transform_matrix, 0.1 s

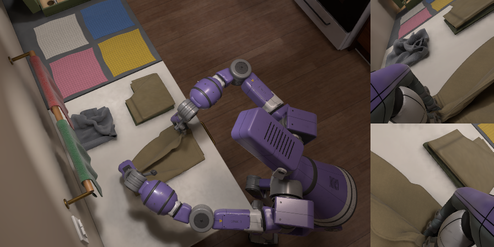R 545 -171 861, -33 23 -92, 74 -54 -40, 0, tips 15 38 125, 21 53 126, 6 54 126, -13 47 122. L 737 59 841, -1 1 -100, -68 73 1, 0, tips 15 -40 124, 21 -53 126, 5 -52 125, -12 -47 122. Base. Camera 420 530 2415, 7 -43 -90, -99 -15 0
right matrix: 0.583 0.743 -0.328 0.545 0.812 -0.535 0.232 -0.171 -0.003 -0.401 -0.916 0.861; gripper: 0.000; thumb: 0.015 0.038 0.125; index: 0.021 0.053 0.126; middle: 0.006 0.054 0.126; ring: -0.013 0.047 0.122
left matrix: -0.733 -0.680 -0.009 0.737 -0.680 0.733 0.009 0.059 0.001 0.013 -1.000 0.841; gripper: 0.000; thumb: 0.015 -0.040 0.124; index: 0.021 -0.053 0.126; middle: 0.005 -0.052 0.125; ring: -0.012 -0.047 0.122
base: 0.000 0.000 0.000

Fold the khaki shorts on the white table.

right matrix: 0.584 0.725 -0.365 0.553 0.812 -0.521 0.263 -0.183 0.000 -0.450 -0.893 0.847; thumb: 0.021 0.080 0.101; index: 0.018 0.027 0.112; middle: 0.005 0.039 0.118
left matrix: -0.733 -0.680 -0.008 0.740 -0.680 0.733 0.009 0.054 -0.001 0.012 -1.000 0.833; thumb: 0.021 -0.080 0.101; index: 0.019 -0.027 0.112; middle: 0.005 -0.041 0.118
